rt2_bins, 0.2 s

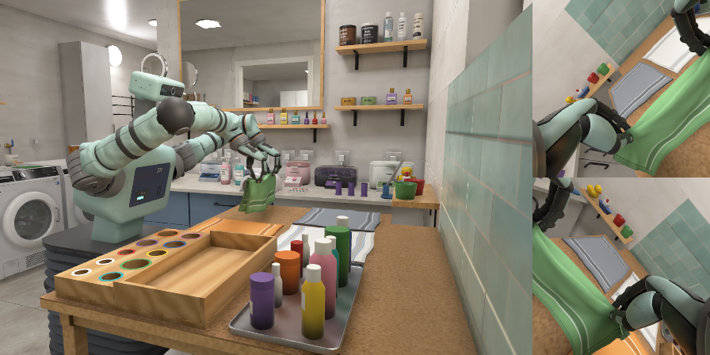R 480 87 141, 0 -1 -100, 100 5 -1, 0, tips 15 34 103, 18 48 106, 4 45 104. L 470 263 142, 0 -1 -100, -100 -6 0, 1, tips 14 -34 103, 18 -48 106, 3 -46 105. Base. Camera 893 -1004 307, -33 94 -14, 94 33 0

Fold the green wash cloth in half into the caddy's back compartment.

0 127 128 140 128 128 128 253 128 128 128 128 128 128 128 128 128 128 128 140 128 127 126 255 128 128 128 128 128 128 128 128 128 128 128 128
